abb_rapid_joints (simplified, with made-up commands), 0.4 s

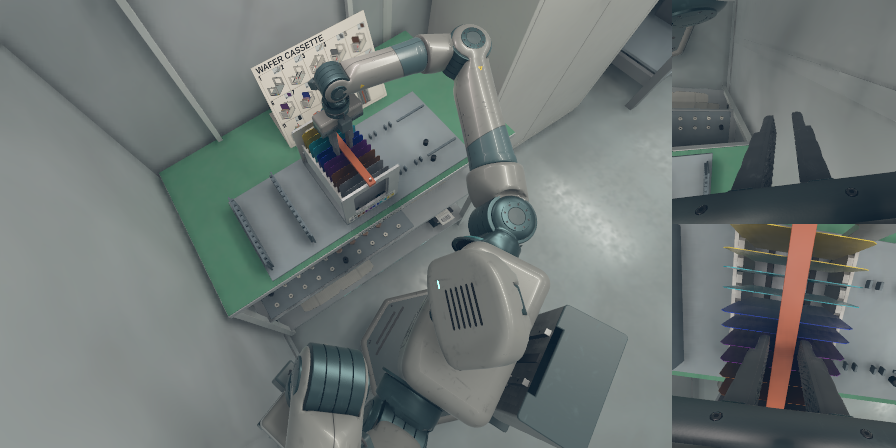R joints 105 56 -91 111 -78 97 81, 545 -314 1059, 0 1 -100, -42 -91 -1, 34. L joints 12 141 52 136 -36 95 -124, 248 286 1304, 24 37 -90, 6 92 39, 20. Torso joints 686. Base. Camera 147 148 1948, 29 -25 -92, -83 -54 -12
T_ROB_R: MoveAbsJ [104.9,55.6,-91.0,111.2,-78.0,97.0,81.0], v10, fine, tool0;
T_ROB_R: g_MoveTo 34.2;
T_ROB_L: MoveAbsJ [11.9,141.3,52.0,136.1,-35.5,95.4,-123.5], v10, fine, tool0;
T_ROB_L: g_MoveTo 20.1;
Set_torso [685.5];
Set_base [0.0,0.0,0.0];

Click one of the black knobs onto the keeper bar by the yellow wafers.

T_ROB_R: MoveAbsJ [108.0,54.6,-89.2,109.2,-74.8,100.6,80.8], v80, fine, tool0;
T_ROB_L: MoveAbsJ [12.0,141.2,52.0,136.2,-35.5,95.4,-123.5], v10, fine, tool0;
Set_base [0.1,0.1,0.0];
